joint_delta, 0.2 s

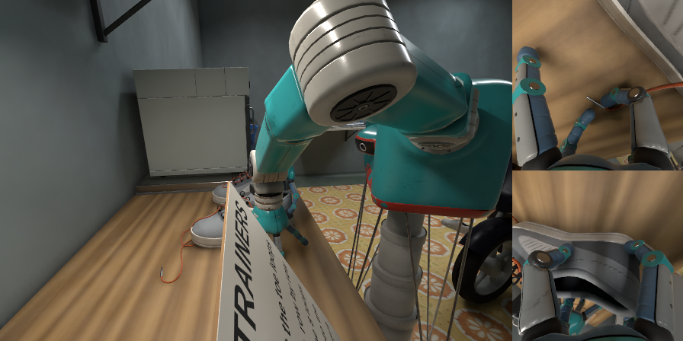R joints 97 4 -85 80 86 -55 -75, 370 195 58, 8 39 -92, -99 15 -3, 84, tips 0 -51 123, 55 0 123, 0 46 123, -58 0 123. L joints 93 81 -116 127 -96 56 12, 342 341 6, 0 0 -100, 65 -76 0, 16, tips 0 15 112, 92 0 112, 0 -15 112, -93 0 111. Torso joints 456. Base. Camera 207 803 364, 31 -90 -30, -95 -32 -3

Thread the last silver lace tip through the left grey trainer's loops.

R494501498500498506497485t501533493i453498487m512457485r535498497 L518509500507517511492501t500500500i504500497m500499500r497500497 T501 B500500500
